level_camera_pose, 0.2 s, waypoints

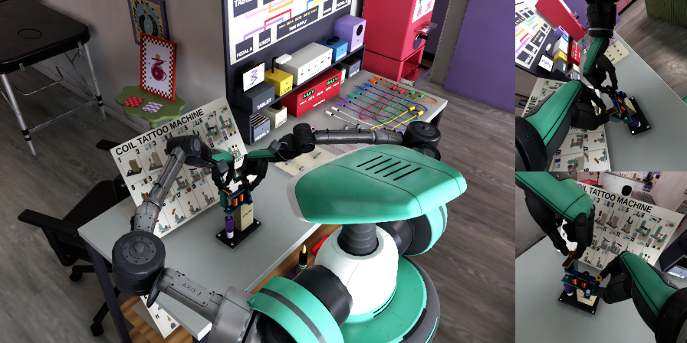R -28 890 992, -32 90 -30, -75 -4 66, 3, tips 15 34 124, 16 59 126, 7 44 63, -10 43 56, -22 42 51. L -94 848 949, 3 100 3, -60 4 -80, 2, tips 14 -35 125, 17 -58 126, 7 -44 72, -9 -40 65, -21 -40 57. Base. Camera 1950, 0 65 76, 100 0 0
R493722498468590470425496566003t500500500i500500500m500500500r500500500l500500500 L476712487503600503440504420002t500500500i500500500m500500500r500500500l500500500 B500500500

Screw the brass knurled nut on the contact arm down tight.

R493722498468590470425496566000t501518494i503482494r500499500 L476712488503600503440504420000t498489497i503509497m500500499l499500499
